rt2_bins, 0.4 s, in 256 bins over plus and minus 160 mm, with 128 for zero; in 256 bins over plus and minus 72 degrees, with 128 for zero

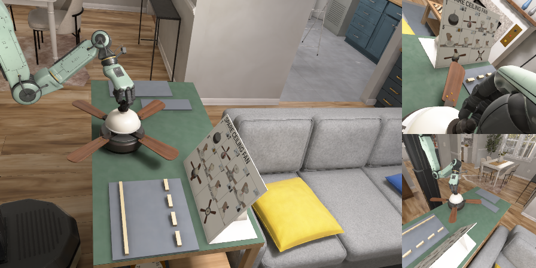R 501 -78 214, 0 -1 -100, 36 -93 1, 18, tips 18 36 148, 31 73 149, 8 74 149, -14 51 67. Base. Camera 172 -1248 1014, 43 68 -60, 89 -42 16

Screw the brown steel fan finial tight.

0 127 128 127 128 128 132 210 126 115 132 129 135 130 128 134 131 128 128 128 128 128 128
